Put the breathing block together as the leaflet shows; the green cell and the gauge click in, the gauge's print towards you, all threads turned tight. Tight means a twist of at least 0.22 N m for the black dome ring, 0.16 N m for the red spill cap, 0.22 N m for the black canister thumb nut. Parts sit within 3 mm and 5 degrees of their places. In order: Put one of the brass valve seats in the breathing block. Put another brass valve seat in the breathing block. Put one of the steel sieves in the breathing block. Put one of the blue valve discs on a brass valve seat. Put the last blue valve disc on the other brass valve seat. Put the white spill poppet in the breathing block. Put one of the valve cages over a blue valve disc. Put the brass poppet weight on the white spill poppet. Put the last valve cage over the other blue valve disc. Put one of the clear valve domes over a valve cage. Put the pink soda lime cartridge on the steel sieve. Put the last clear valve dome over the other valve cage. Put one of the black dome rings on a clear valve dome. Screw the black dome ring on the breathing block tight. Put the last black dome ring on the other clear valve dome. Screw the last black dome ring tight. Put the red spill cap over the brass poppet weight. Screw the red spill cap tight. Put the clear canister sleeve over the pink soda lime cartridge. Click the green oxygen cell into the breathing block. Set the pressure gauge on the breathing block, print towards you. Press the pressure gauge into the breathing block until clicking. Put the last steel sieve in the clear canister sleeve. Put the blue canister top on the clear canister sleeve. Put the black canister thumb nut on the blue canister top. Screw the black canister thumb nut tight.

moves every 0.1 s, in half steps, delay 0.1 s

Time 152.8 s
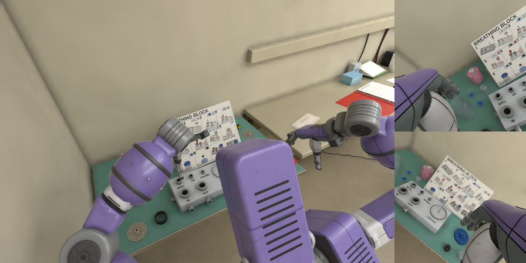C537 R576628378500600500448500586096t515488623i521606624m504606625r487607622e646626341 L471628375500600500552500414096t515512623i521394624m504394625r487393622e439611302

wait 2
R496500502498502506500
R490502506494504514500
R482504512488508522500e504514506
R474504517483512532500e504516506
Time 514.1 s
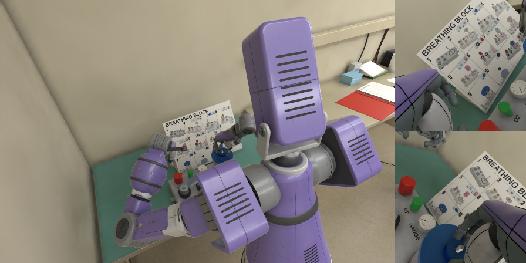C537 R518682446499600501418499557027t515525624i524568625m506566626r490543556e611658434 L461674425500600500505500400019t517477607i517430608m506456574r490460566e441659338

R500502500t500510498i499495499m500495498
Rt501500500i500500501m500499500
Rt500499500i500501500m500501500
Rt500499500i500502500m500502500
Rt500498500m500502500
Rt500498500i500503500m500503500 L500500500
Rt500492500i500508500m500510500r500499504
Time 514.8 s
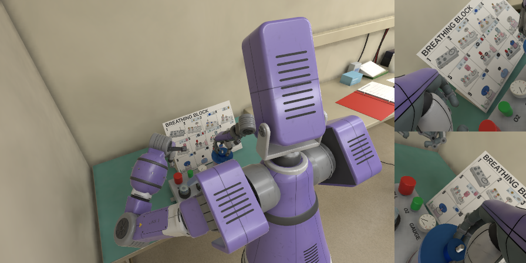C537 R519683446499600501418499557032t515522624i524570626m506568626r490543556e611658433 L461674425500600500505500400019t517477607i517430608m506456574r490460566e441659338

Rt500494500r500498506
Rr500498507
Rr500499505
Rr500500504
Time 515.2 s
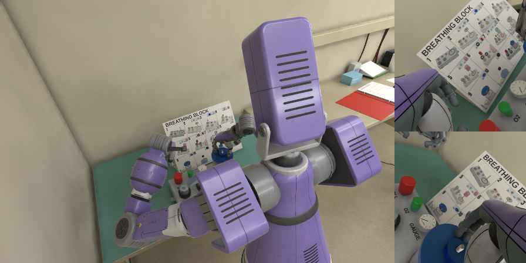C537 R519683446499600501418499557047t515516624i524578626m506578626r490541562e611658433 L461674425500600500505500400019t517477607i517430608m506456574r490460566e441659338

hold
R500488500
R500466500
R500438500500498500500t500499500i500501499m500501499
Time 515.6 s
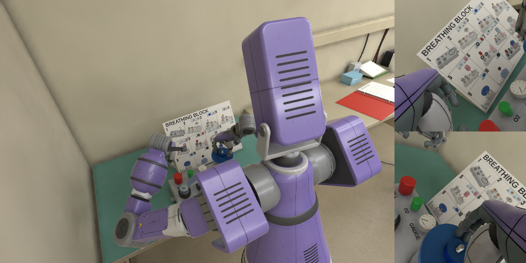C537 R519682446499600501418499557048t515515624i524578626m506578626r490541566e611657434 L461674425500600500505500400019t517477607i517430608m506456574r490460566e441659338

R502412502500492498500
R504396500500486498500i500501500m500501500
R508388498498482500500e487438532
R516386496498478500500
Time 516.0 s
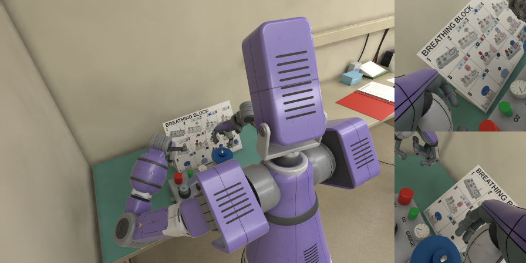C537 R519666446500600501415499553049t515514624i524579625m506579625r490541566e608650439 L461674425500600500505500400019t517477607i517430608m506456574r490460566e441659338

R524388496500478500500
R536388493500476498500
R548398491498478498500
R566408487498476500500
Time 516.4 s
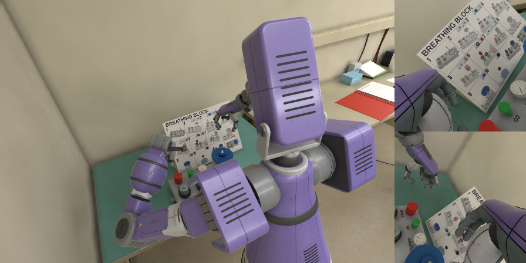C537 R524643444500600501408499539050t515514624i524579626m506579625r490541566e607638444 L461674425500600500505500400019t517477607i517430608m506456574r490460566e441659338

R584432482500478500500
R600460478500476498500
R608492478500476498500
R602528478498478498500
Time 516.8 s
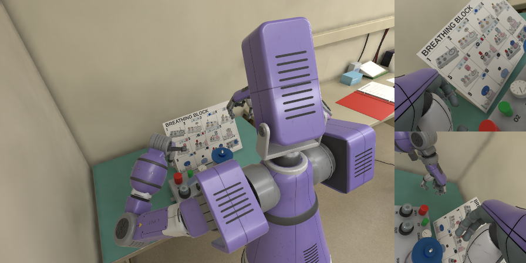C537 R540628441500600501403500523050t515514624i524579626m506579625r490541566e618630442 L461674425500600500505500400019t517477607i517430608m506456574r490460566e441659338

R590562480498480498500
R574588485498484498500
R558602489
R542606491e596474408
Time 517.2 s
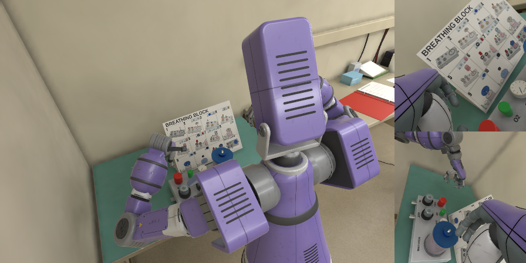C537 R558638437500600500400500509050t515514624i524579626m506579625r490541566e640635429 L461674425500600500505500400019t517477607i517430608m506456574r490460566e441659338

R530610491e586422414
R524612494e567380431
R520612496
R514616498
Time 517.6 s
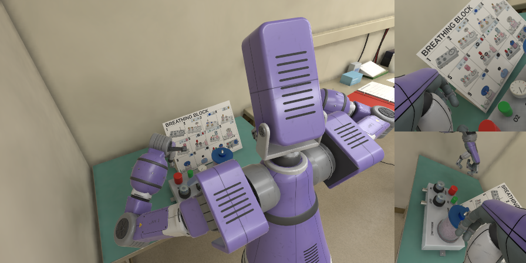C537 R565660436501600500400501508050t515514624i524579626m506579625r490541566e658621412 L461674425500600500505500400019t517477607i517430608m506456574r490460566e441659338

R510618498
R508616498
R508616498
R504612498
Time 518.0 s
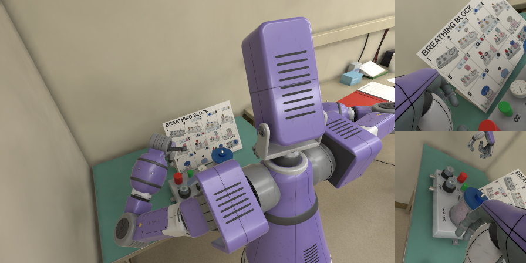C537 R568684435501600500400501508050t515514624i524579626m506579625r490541566e659620410 L461674426500600500505500400019t517477607i517430608m506456574r490460566e441659338

R502608498
R500596500
R500574500
R500548500
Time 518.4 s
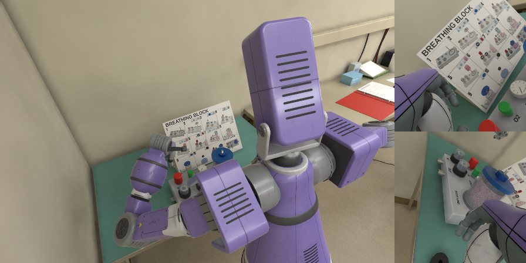C537 R568706435501600500400501508050t515514624i524579626m506579625r490541566e657637408 L461674425500600500505500400019t517477607i517430608m506456574r490460566e441659338

R500522500
hold
hold
R500500500
hold
